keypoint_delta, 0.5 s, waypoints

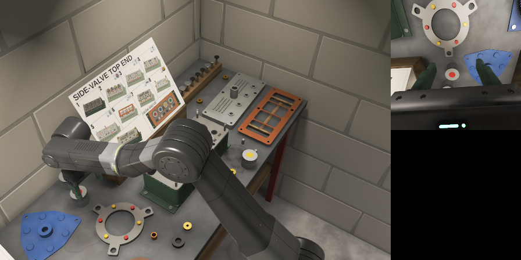R -315 947 690, 0 100 -1, -54 0 -84, 75. Base. Camera 1149, 0 71 70, 100 0 0

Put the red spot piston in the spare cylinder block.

R422596585500500500497501502
